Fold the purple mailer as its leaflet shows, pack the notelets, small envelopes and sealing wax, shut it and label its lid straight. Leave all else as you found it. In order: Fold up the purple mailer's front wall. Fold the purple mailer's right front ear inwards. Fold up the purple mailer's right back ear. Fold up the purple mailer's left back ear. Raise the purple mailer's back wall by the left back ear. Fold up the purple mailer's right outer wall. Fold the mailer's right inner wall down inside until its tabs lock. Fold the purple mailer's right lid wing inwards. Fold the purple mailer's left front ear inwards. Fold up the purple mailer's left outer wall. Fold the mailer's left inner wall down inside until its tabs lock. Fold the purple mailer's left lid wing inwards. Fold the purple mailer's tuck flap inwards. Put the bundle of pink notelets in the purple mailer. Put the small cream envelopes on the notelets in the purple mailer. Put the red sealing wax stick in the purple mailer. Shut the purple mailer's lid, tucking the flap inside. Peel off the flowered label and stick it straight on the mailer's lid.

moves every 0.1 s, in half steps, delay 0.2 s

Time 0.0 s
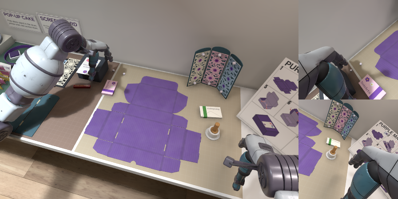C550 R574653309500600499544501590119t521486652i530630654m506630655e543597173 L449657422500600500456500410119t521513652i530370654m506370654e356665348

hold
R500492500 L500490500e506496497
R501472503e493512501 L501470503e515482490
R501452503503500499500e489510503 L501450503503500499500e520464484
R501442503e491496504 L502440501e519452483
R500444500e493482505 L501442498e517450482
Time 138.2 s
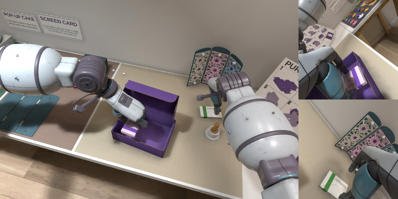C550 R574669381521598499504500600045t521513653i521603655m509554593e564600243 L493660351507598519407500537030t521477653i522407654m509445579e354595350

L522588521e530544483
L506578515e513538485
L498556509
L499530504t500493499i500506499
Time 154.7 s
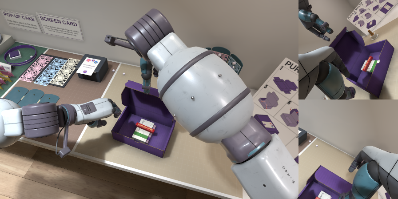C550 R505622367496599490538510592044t522513653i521603655m509554592e562592256 L465655353516591537421535449018t522469653i523415654m509446593e320636318

L466504526493464486500
L467504530493464486500
L468504533495464488500e506524474
L472506534495464488500e509524476
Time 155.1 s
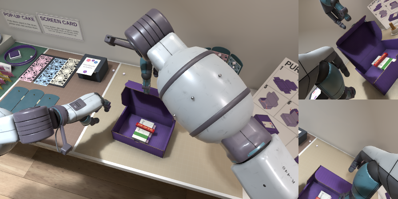C550 R505622366496599491537510592044t522513653i521603655m509554592e562592256 L457656358517592536442539429019t522469653i523415654m509446593e319643309

L474504535494464485500e516526477
L475506537494464485500
L474506538495466488500
L473504545500468487500
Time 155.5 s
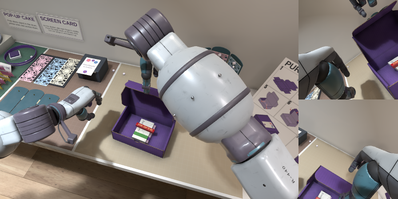C550 R505622366496599490537510592044t522513653i521603655m509554592e562592256 L450657366518592536467540415019t522469653i523415654m509446593e321648304

L467506556506470487500
R500502500 L459510569520478488500e486504483
L453510583530484491500e470496486
L451512589538490492500e466496485
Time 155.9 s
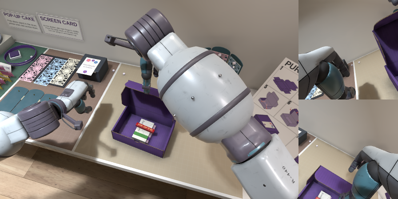C550 R505622366496599491537510592044t522513653i521603655m509554592e562592256 L444657377518589541491543410019t522469653i523415654m509446593e321651300

L452512587541492495500e469498485
L452514584542494496500e473498486
L451514579539496496500e480498486
L458516564531496497500e486502489
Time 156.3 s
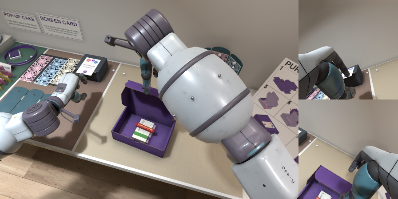C550 R504622366496599490537510592044t522513653i521603655m509554592e562592256 L433659396518574565501566425019t522469653i523415654m509446593e315650297

L469512547525498497500
L484506526
L494502508506500499500
hold
